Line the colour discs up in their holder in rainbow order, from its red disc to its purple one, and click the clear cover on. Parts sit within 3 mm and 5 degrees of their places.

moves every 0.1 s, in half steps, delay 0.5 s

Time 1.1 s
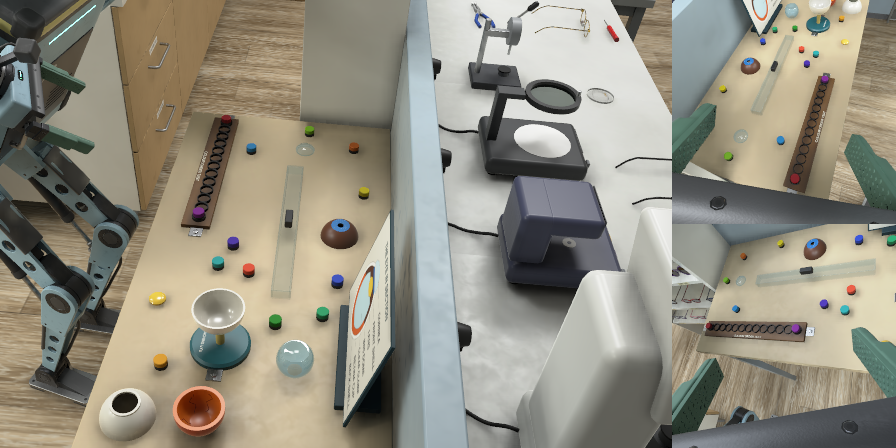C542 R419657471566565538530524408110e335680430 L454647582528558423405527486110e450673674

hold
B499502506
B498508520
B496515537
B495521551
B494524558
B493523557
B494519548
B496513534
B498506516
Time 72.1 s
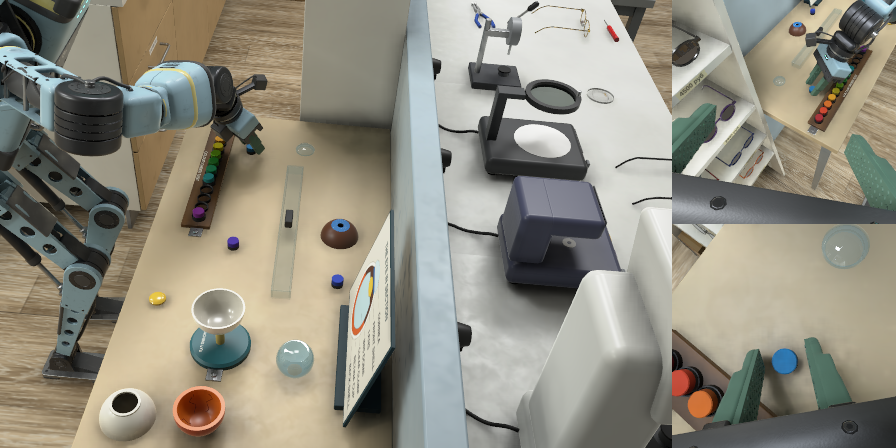C542 R474728555535587535571500430036e419657471 L448647625546558433411527463110e421673713

R496456495500492500492
R487442476500482500500
R472448446500470500500e441486452
R459464423501464498500e420504437
R454482412500462500500e416520439
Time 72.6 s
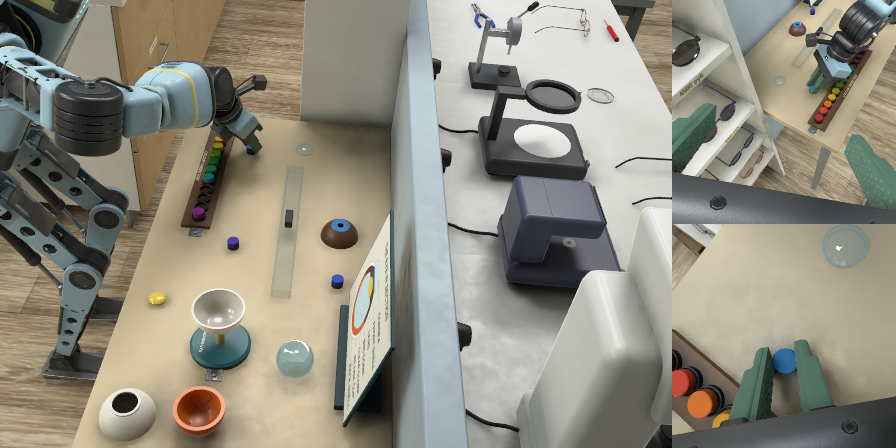C542 R474728555535587535571499430020e419657471 L448647625546558433411527463110e421673713

R454498412500462500500e419528448
R458504417500464500500e425528457
R462508425499466502500e438526469
R469510437500472500500e452518481
R478512455500480500500
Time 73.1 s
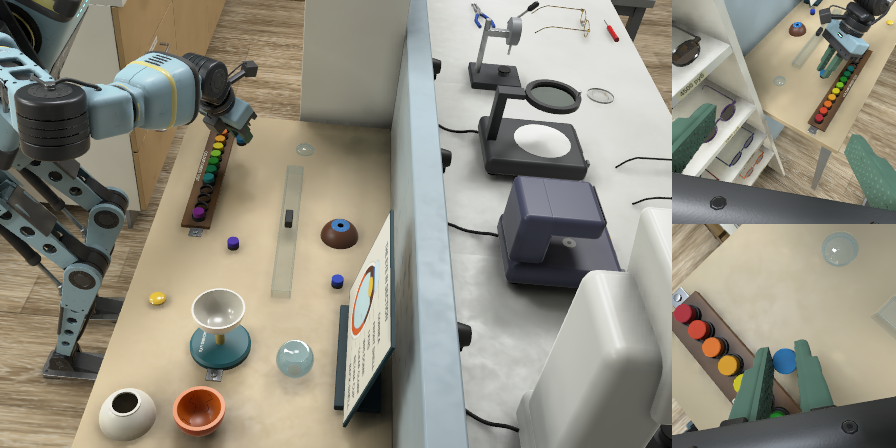C542 R468716544528587542584499446020e407654461 L448647625546558433411527463110e421673713

R487512474498486499500
R494510488
R498506496499498502500
hold
hold
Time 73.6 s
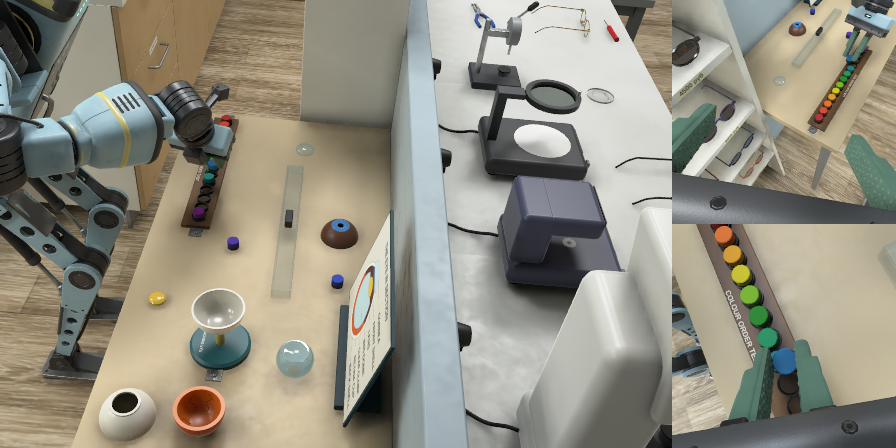C542 R456717522513586549597500475020e388661450 L448647625546558433411527463110e420673713

hold
R498516499
R497530498
R498530499
R500522500
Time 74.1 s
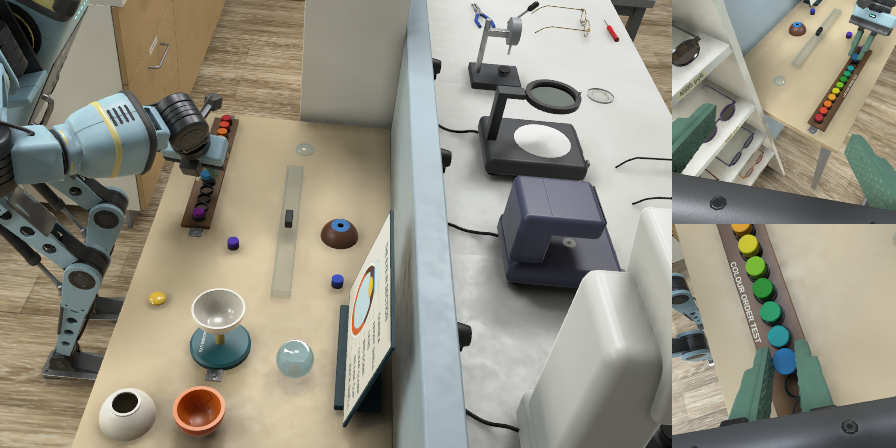C542 R454719519509587549598500481020e386662450 L448647625546558433411527463110e420673713

R500516500
R500510500500500500516
hold
hold
hold
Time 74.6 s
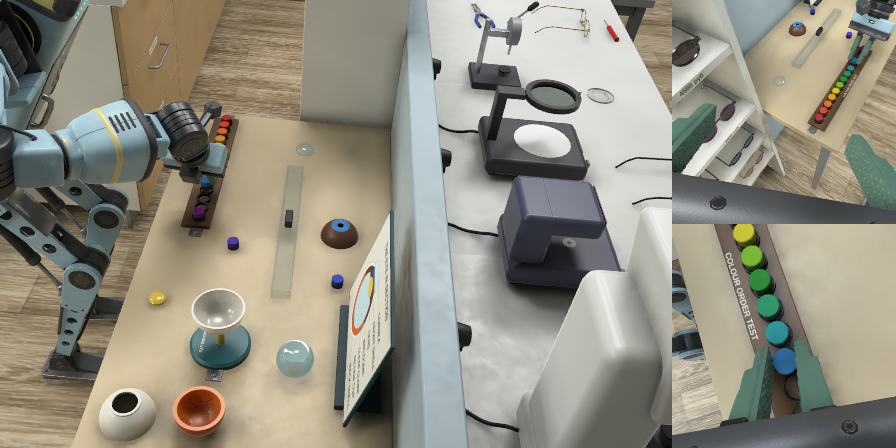C542 R454724518509587549598500481020e386663450 L448647625546558433411527463110e420673713

R501496498
R502478497501506498500
R506460495501512498500
R520458485500522500500
R535466474500532500500
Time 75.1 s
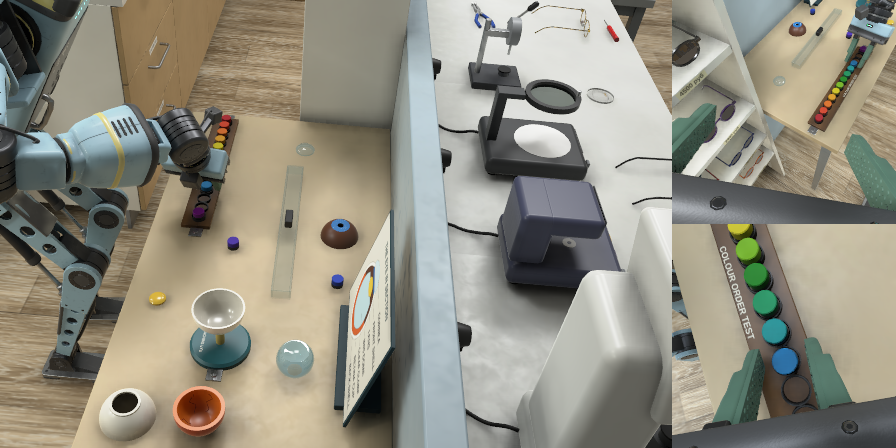C542 R454726518509587549598500481036e386664450 L448647625546558433411527463110e420673713

R543478466501536498500
R545486463501536498500
R547490460501538498500
R547494460499536497500
R547498460499536497500e506492502 Le500498500
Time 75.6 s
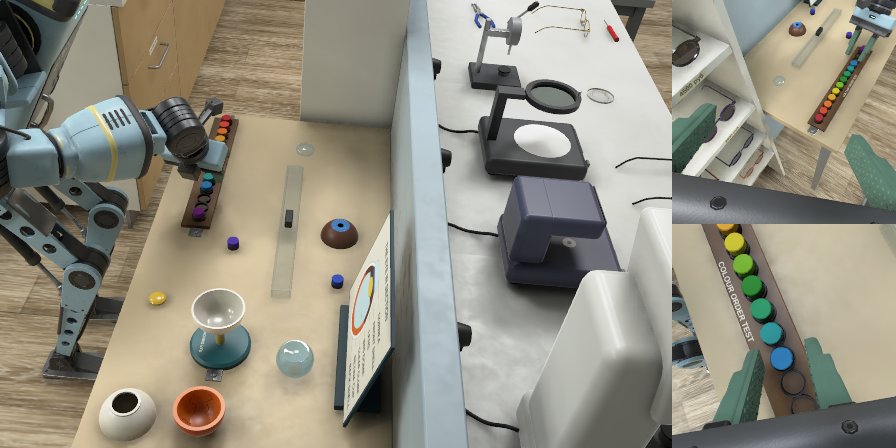C542 R456719517514587548596500472036e384663449 L448647625546558433411527463110e420673713

R546500462501536498500 Le504506498
R546500462501536498500
R547502460500536500500
R547502460501538498500
R546502459501538498500
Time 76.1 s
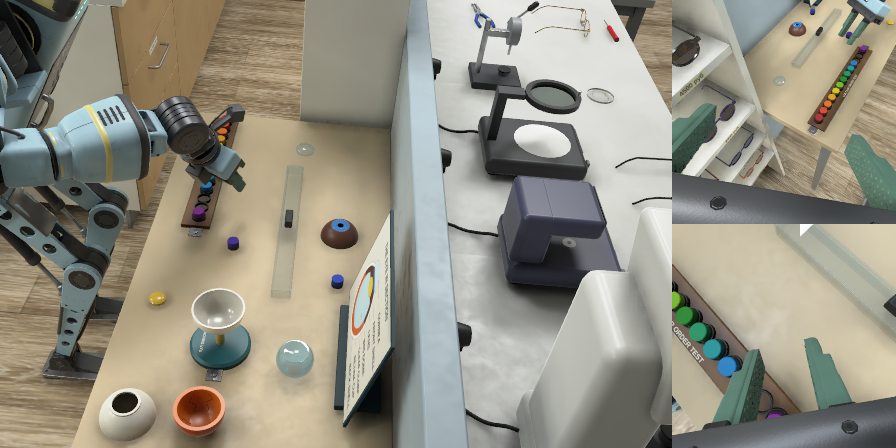C542 R468715506531586540580499441036e383663449 L448647625546558433411527463110e420673713

R544500458499536497500
R546500459498536499500
R546502459500536500500e524488512
R545502460501536498500e526490511
R544500458501536498500e525490513
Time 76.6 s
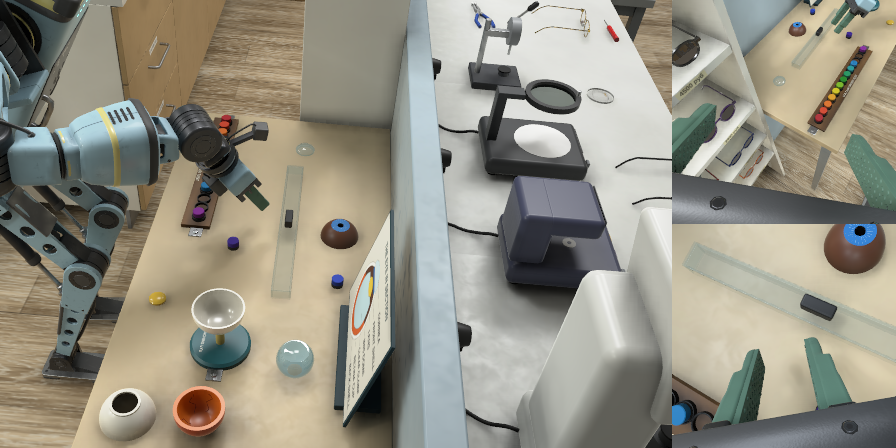C542 R481715495544585528555499416036e386661450 L448647625546558433411527463110e421673713

R544502458501536498500
R544502458499538497500
R543504459498538499500
R541504458500536500500
R543504459501536498500
